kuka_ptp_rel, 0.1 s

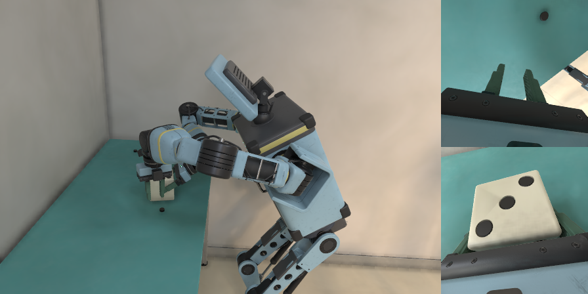R joints 122 32 -114 135 -160 91 112, 495 -107 55, 84 4 -54, 4 -100 -1, 110. L joints 146 28 -113 95 -66 80 -12, 519 132 144, -1 0 -100, -95 -31 1, 36. Torso joints 382. Base. Camera 477 1219 786, -15 -91 -39, -99 14 5

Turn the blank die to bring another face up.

R: GRIP(85.0)
